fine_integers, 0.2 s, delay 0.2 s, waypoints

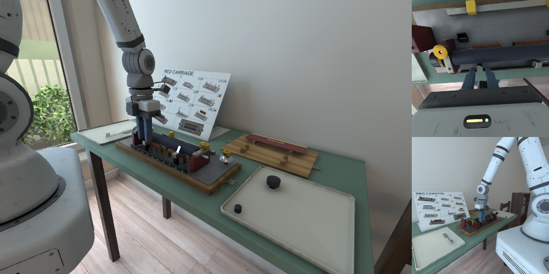R 356 172 76, -1 0 -100, 31 -95 0, 24. Base. Camera 179 -402 307, 55 75 -37, 81 -58 4
35591,17188,7573,-31018,-4922,128,2413,0,0,0

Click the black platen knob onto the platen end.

36624,15315,10794,-30819,-6790,976,2813,-37,0,0
